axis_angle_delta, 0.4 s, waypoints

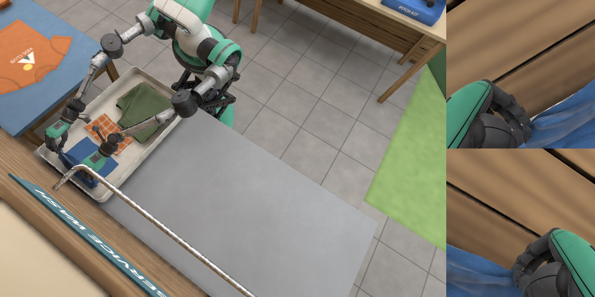R 851 -110 114, 53 20 -82, 83 6 55, 0, tips 15 49 120, 20 59 126, 3 56 125, -12 51 121, -27 53 109. L 832 70 104, 46 -13 -88, -89 -7 -45, 0, tips 16 -43 123, 21 -57 125, 4 -57 125, -12 -52 121, -28 -54 109. Base. Camera 749 725 1234, -34 -23 -91, -66 75 6

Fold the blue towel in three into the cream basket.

right position: -0.8 -0.1 -0.8; rotation: -0.08 1.00 0.03 0.7; thumb: 0.4 2.5 -1.5; index: -0.1 -2.3 -1.0; middle: 0.1 -0.9 -0.5; ring: 0.0 0.0 0.0; little: 0.0 0.0 0.0
left position: -0.7 0.0 -0.8; rotation: 0.00 1.00 0.00 0.5; thumb: 0.1 -1.3 -0.5; index: 0.0 1.0 -0.3; middle: 0.1 0.4 -0.1; ring: 0.0 0.0 0.0; little: 0.0 0.0 0.0
base: 0.0 0.0 0.0
